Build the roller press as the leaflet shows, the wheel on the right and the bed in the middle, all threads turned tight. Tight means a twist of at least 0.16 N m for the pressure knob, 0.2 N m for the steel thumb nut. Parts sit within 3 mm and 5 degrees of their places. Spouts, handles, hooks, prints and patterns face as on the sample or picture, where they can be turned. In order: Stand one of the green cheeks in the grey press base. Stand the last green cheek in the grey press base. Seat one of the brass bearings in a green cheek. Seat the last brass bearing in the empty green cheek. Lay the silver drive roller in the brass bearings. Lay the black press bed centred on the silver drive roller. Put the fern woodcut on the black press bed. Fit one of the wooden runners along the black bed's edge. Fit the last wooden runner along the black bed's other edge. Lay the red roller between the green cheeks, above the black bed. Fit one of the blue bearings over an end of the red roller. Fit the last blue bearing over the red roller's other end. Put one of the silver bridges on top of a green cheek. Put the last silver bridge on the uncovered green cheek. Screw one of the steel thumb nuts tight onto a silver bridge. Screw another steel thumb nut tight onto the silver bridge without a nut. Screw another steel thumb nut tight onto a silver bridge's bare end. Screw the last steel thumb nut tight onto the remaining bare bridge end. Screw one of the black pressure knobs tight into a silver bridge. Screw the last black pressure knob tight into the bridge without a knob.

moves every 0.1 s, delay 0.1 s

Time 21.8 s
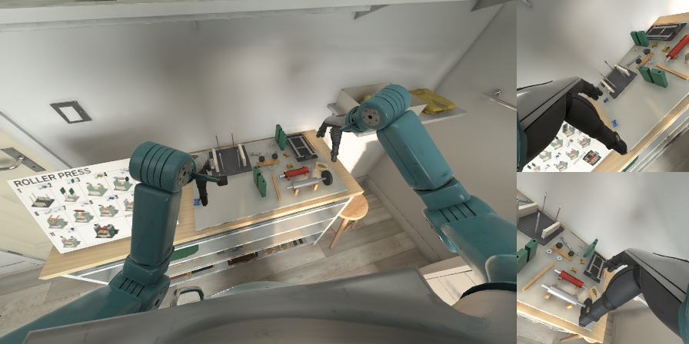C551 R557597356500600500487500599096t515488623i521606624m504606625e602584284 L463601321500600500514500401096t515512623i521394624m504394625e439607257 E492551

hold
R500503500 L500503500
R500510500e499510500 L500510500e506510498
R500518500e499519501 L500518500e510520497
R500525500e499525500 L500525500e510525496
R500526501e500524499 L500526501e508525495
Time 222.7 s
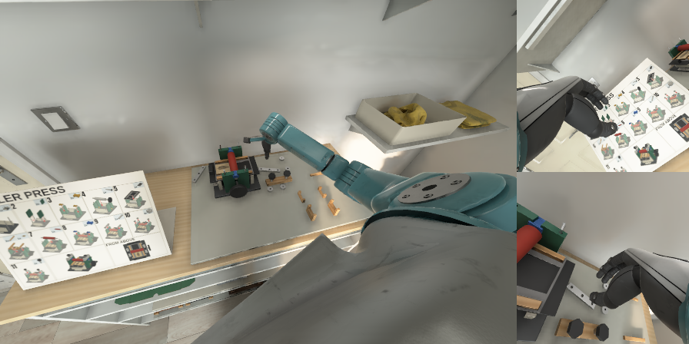C547 R511625390500600501507499600030t515524624i524570625m507569625e566589320 L379581271491588546517547413040t515481624i524425625m506426625e392571159 E464547

R507534505500502500500
R505524503
R503517502
R501509501
hold
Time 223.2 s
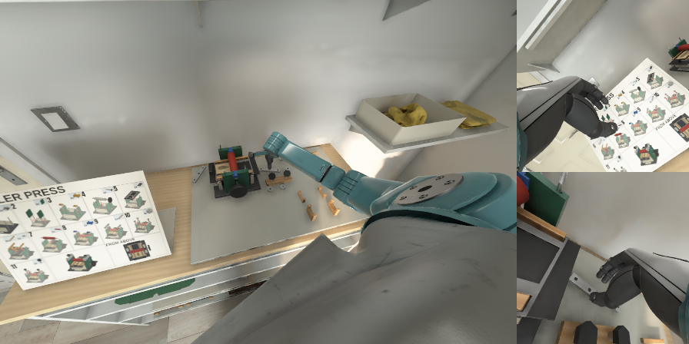C547 R514641393500600501509499600030t515524624i524570625m507569625e565593317 L379581271491588546517547413040t515481624i524425625m506426625e392571159 E464547

hold
hold
hold
R500509501501500500500
R500517502
R500519501
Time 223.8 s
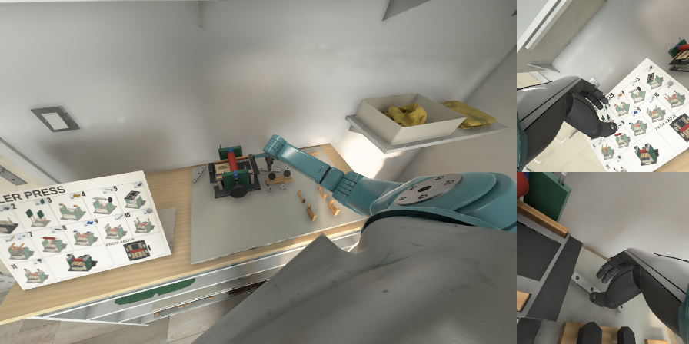C547 R514645393500600502509498600030t515524624i524570625m507569625e565593317 L379581271491588546517547413040t515481624i524425625m506426625e392571159 E464547

R500515500
R500509500
R500503500
R500500500
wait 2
Rt500505500i500496500m500495500
hold
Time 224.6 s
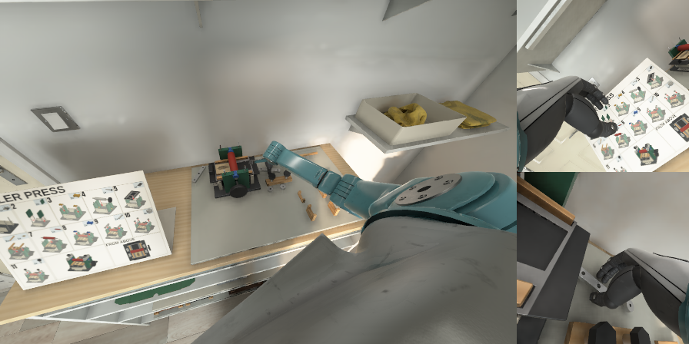C547 R514650393500600502509498600030t515525624i524570625m507569625e563595315 L379581271491588546517547413040t515481624i524425625m506426625e392571159 E464547

Ri500496500m500495500
Rt500504500i500496500m500495500
Rt500504500i500496500m500495500
Rt500504500i500496500m500494500
Rt500502500i500496500m500500499
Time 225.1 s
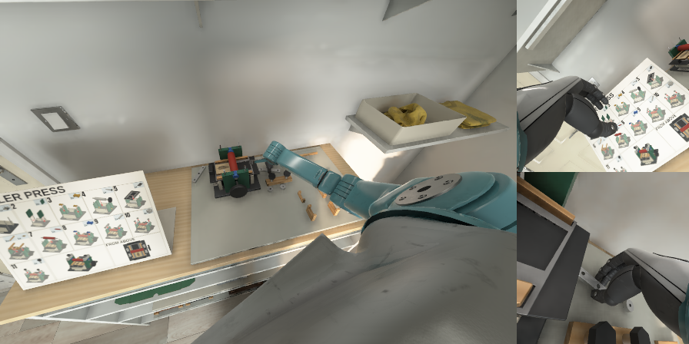C547 R514650393500600502509498600017t515530624i524563625m507561626e563595315 L379581271491588546517547413040t515481624i524425625m506426625e392571159 E464547

Rt500499500i500496500m500501499
Rt500502499i500501500m500498499
Rt501509498i499498499m499494499
Rt501516495i499495498m499491497
Rt502520494i499492497m499490496
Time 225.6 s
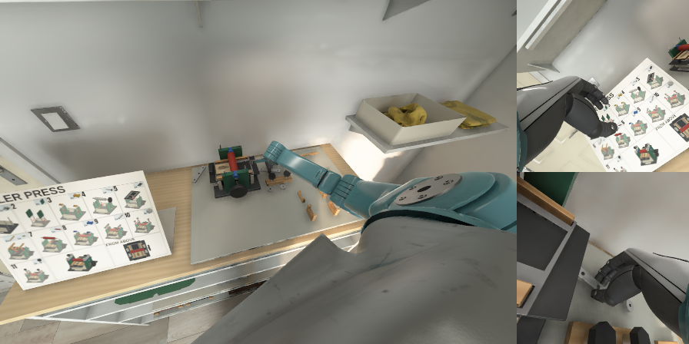C547 R514650393500600502509498600014t515532624i523561625m506560625e563595315 L379581271491588546517547413040t515481624i524425625m506426625e392571159 E464547

Ri499492497
Rt501518494
hold
hold
R500489500e503495504
R500476500e506492506
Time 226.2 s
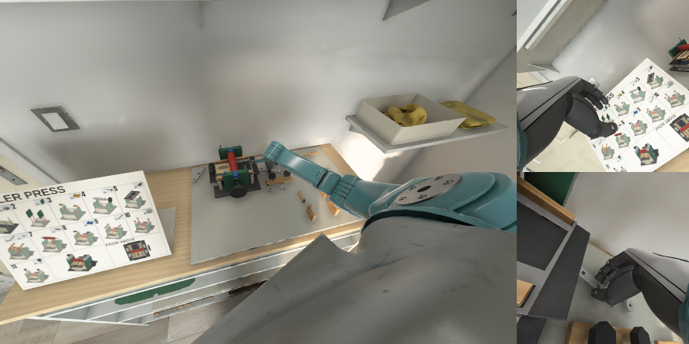C547 R514650393500600502509498600013t515532624i524560625m506559625e563595315 L379581271491588546517547413040t515481624i524425625m506426625e392571159 E464547

R500462501e508490508
R499453500e507488510
R496443497e505486512
R492438494500498499500e501485514
R484440487500495499500e496486514
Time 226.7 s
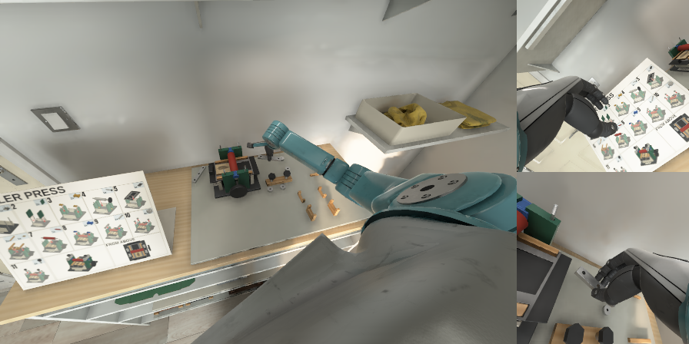C547 R513626393500600503509497600013t515532624i524560625m506559625e567590320 L379581271491588546517547413040t515481624i524425625m506426625e392571159 E464547

R474446478499493500500e490489512
R463462468499490500500e483496508
R455479462499488500500e478502503
R452494460499487500500e476507499
R454502463500487500500e477509497
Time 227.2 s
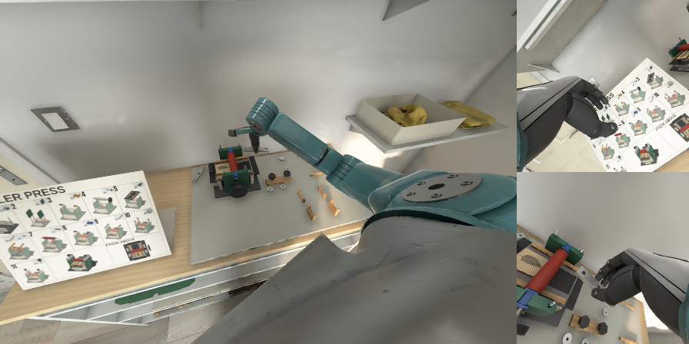C547 R496606378500600502492498600013t515532624i524560625m506559625e561586325 L379581271491588546517547413040t515481624i524425625m506426625e392571159 E464547

R462509468500489500500
R471512475500492501500
R480512483499494501500
R487509489499496500500
R494505495
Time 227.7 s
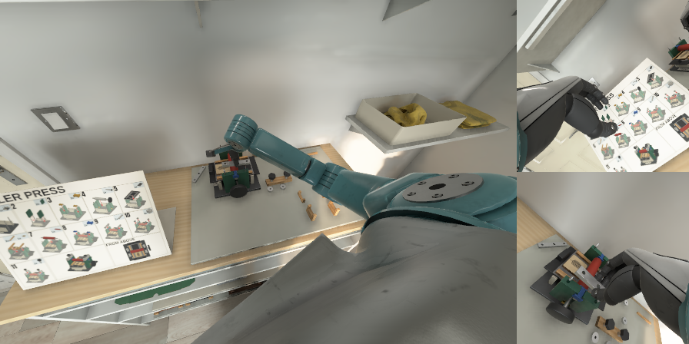C547 R479611364499600502476498597013t515532624i524560625m506559625e551590322 L379581271491588546517547413040t515481624i524425625m506426625e392571159 E464547

R498501498
hold
hold
Rt500517494m500490495
hold
hold
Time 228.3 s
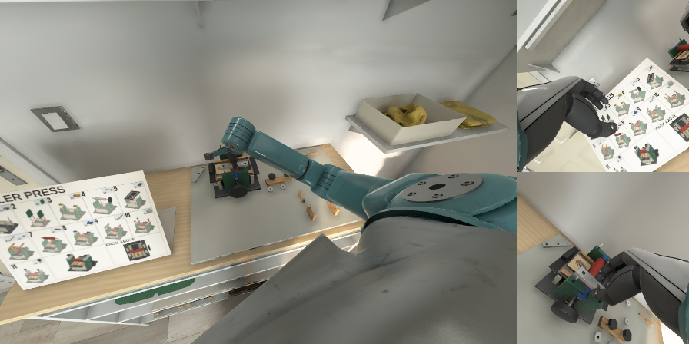C547 R478611363500600502476498597013t515532624i524560625m507559625e550591322 L379581271491588546517547413040t515481624i524425625m506426625e392571159 E464547

R500501500500499500500
R499503500500497498500
R499504500500496497500
R499504500
R500505500
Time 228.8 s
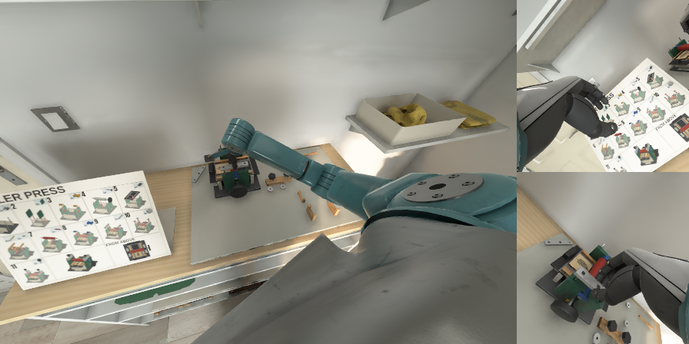C547 R478613363502600502472499596013t515532624i524560625m507559625e550591322 L379581271491588546517547413040t515481624i524425625m506426625e392571159 E464547

R500505500
R500505500
R500504500
R500504500
R500504500
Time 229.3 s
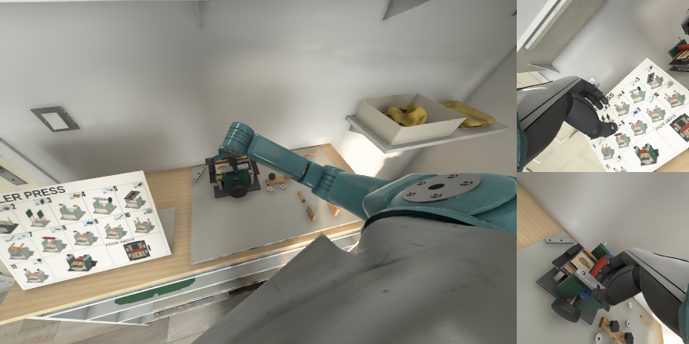C547 R478615364502600502472499596013t515532624i524560625m507559625e551592321 L379581271491588546517547413040t515481624i524425625m506426625e392571159 E464547

R500504500
R500503500
hold
R500501501
R499501501
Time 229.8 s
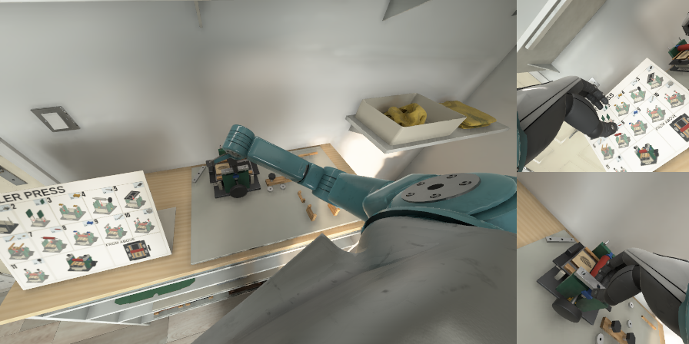C547 R478617364502600502472499596013t515532624i524560625m507559625e551592320 L379581271491588546517547413040t515481624i524425625m506426625e392571159 E464547

R499500499
R499500498
R501500498
hold
R501500500
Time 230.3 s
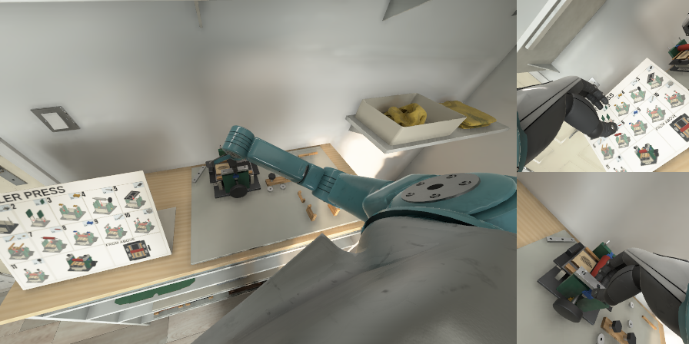C547 R478617363502600502472499596013t515532624i524560625m507559625e551592320 L379581271491588546517547413040t515481624i524425625m506426625e392571159 E464547

R500501500
R500503500
R500504500
R500505500
Rm499489495
R500501500
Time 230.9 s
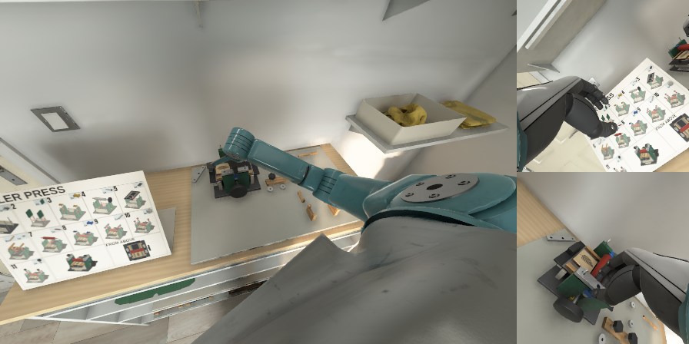C547 R478619363502600502472499596013t515532624i524560625m507559625e552593320 L379581271491588546517547413040t515481624i524425625m506426625e392571159 E464547

hold
hold
R500500500499499500500t500509497i500497499m499494497
Rt500501500i500500501m500499500
R500499500500500500500t500499500i500501500m500501500
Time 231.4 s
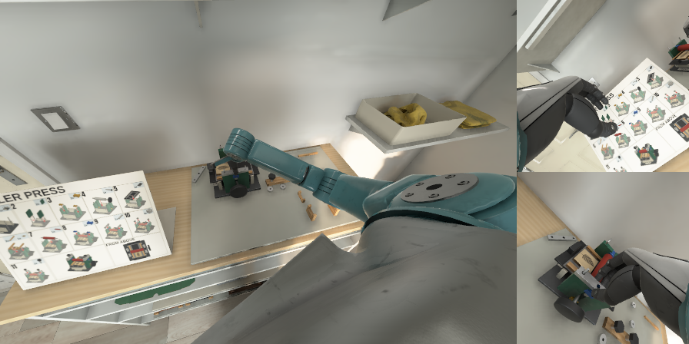C547 R478620363502600501471500596014t515531624i524560625m507559625e552593320 L379581271491588546517547413040t515481624i524425625m506426625e392571159 E464547

Rt500499500i500502500m500502500
R500498500t500498500m500502500
R500496500t500498500i500503500m500503500
R500491500t500497500i500503500m500504500
R500487500m500505500
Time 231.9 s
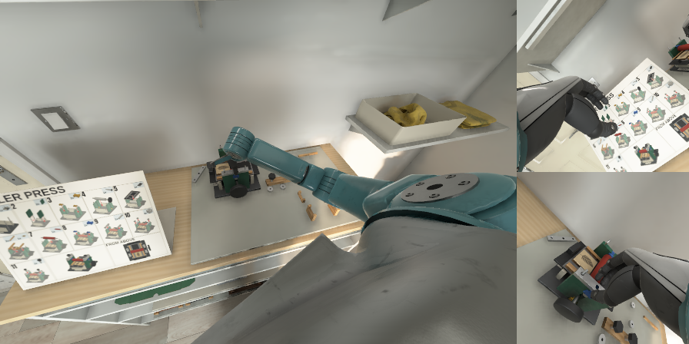C547 R478618363502600501471499596020t515528624i524564625m507563625e552593320 L379581271491588546517547413040t515481624i524425625m506426625e392571159 E464547

R500481500i500502500
R500477500i500502500
R500479500m499501500
R500485500
R500492500
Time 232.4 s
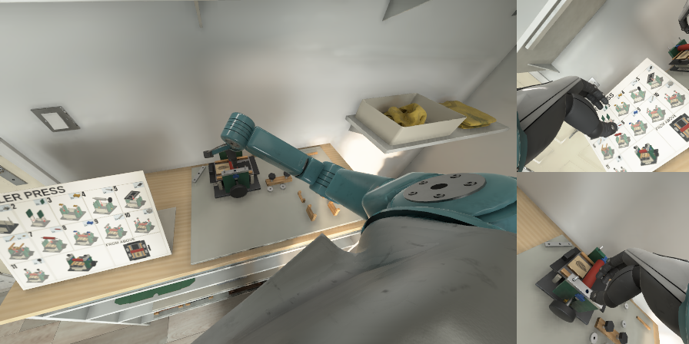C547 R478608364502600501471499596026t515527624i524567625m507567625e550590323 L379581271491588546517547413040t515481624i524425625m506426625e392571159 E464547

hold
hold
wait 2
R504494495
R508490488
R515495479e514501498
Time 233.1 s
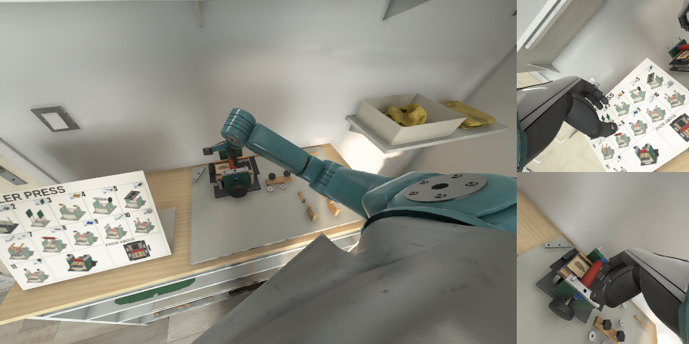C547 R479606362502600501471499596026t515526624i524567625m506568625e549589323 L379581271491588546517547413040t515481624i524425625m506426625e392571159 E464547

R519504474
R518507477
R512506484
R505503492
hold
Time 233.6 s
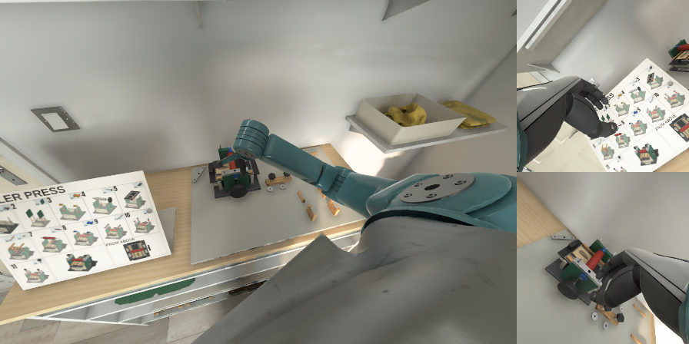C547 R487607352502600501471499596026t515526624i524567625m506568625e558592320 L379581271491588546517547413040t515481624i524425625m506426625e392571159 E464547

R500500500
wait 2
B500500504
B500500516
B501500532
B501500547
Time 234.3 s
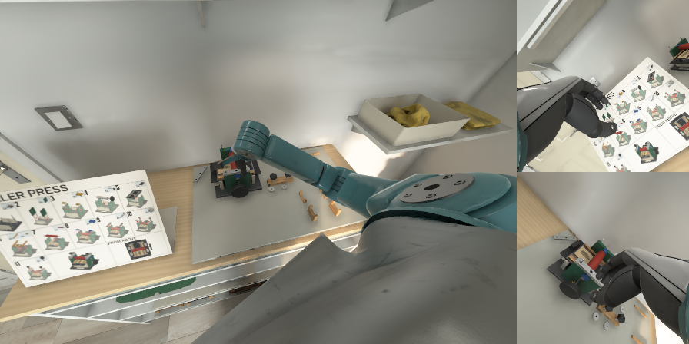C547 R487607351502600501471500596026t515526624i524567625m506568625e558592320 L379581271491588546517547413040t515481624i524425625m506426625e392571159 E464547

B501500558
B501500565
B501500567
B501500564
B501500556
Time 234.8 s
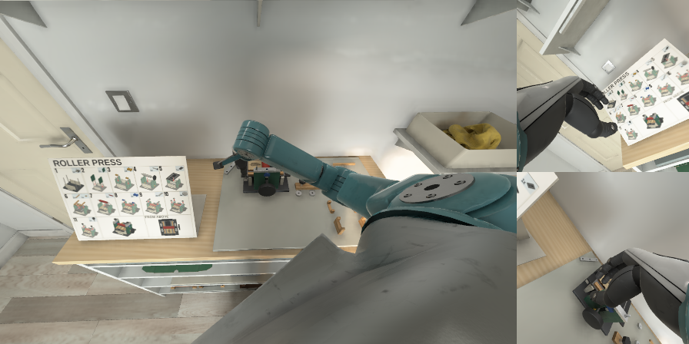C547 R487607351502600501471500596026t515526624i524567625m506568625e558592320 L379581271491588546517547414040t515481624i524425625m506426625e392571159 E464547

B500500545
B500500531
B500500514
hold
hold
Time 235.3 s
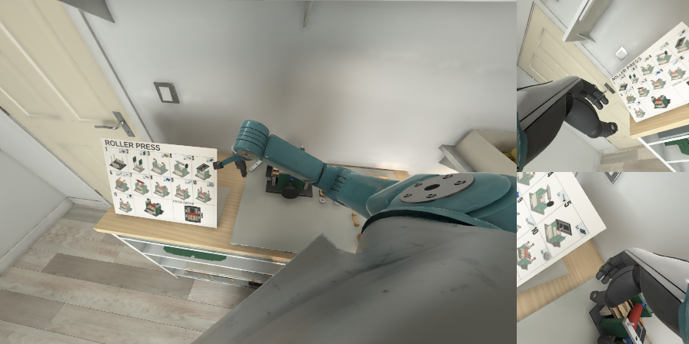C547 R487607351502600501471500596026t515526624i524567625m506568625e558592320 L379581271491588547517547414040t515481624i524425625m506426625e392571159 E464547

R502506509500497500500t500498500i500502500m500502500 B500500501
R504512518500494500500
R507519527500491501500
R508524534500488501500
R510529541500485501500
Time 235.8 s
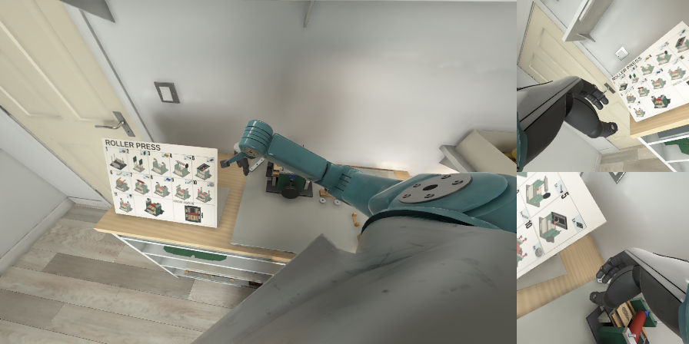C547 R488612358502600501464500593029t515525624i524569625m506569626e563591320 L379581271491588546517547414040t515481624i524425625m506426625e392571159 E464547

R511532547500483501500
R512534550500482501500
R513534551501482502500
R512533548501483502500
R511530545501485501500
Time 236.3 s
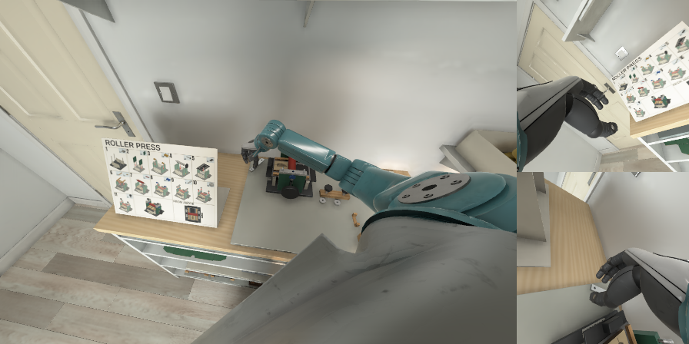C547 R494629382500600501438500578030t515525624i524569625m506570626e569586322 L379581271491588546517547413040t515481624i524425625m506426625e392571159 E464547

R508525538500487501500
R506520530500490501500
R504515521501493501500
R503510514501495500500
R502505507
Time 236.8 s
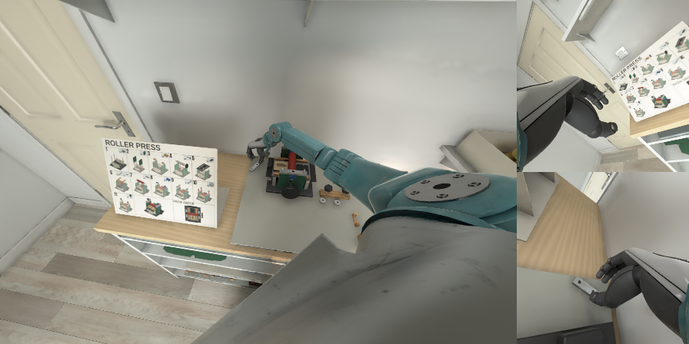C547 R498641400498600501423498563030t515525624i524569625m506570626e558583327 L379581271491588546517547413040t515481624i524425625m506426625e392571159 E464547

hold
hold
hold
hold
R500509500500499500500
R501517500
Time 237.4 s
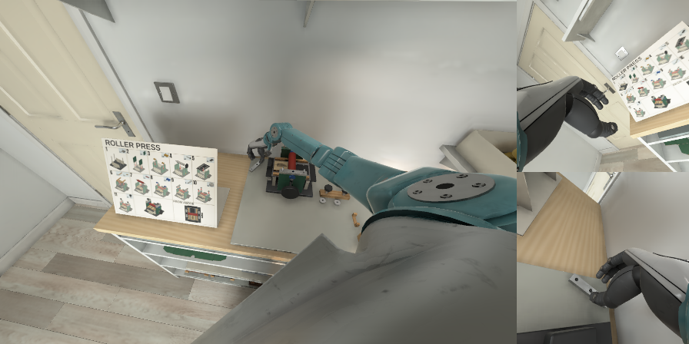C547 R499642402499600501421498561030t515525624i524569625m506570626e556582328 L379581271491588546517547413040t515481624i524425625m506426625e392571159 E464547

R501519500
R500515500
R500509501
hold
hold
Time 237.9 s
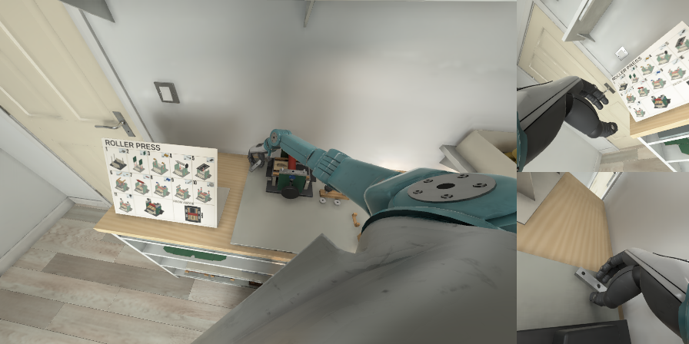C547 R499650402498600501421498561030t515524624i524569625m506570626e551584328 L379581271491588546517547413040t515481624i524425625m506426625e392571159 E464547

hold
hold
Rt500503500i500498500m500497500
Rt500506500i500496500m500495500
Rm500495500
Rt500506500i500496501m500494500
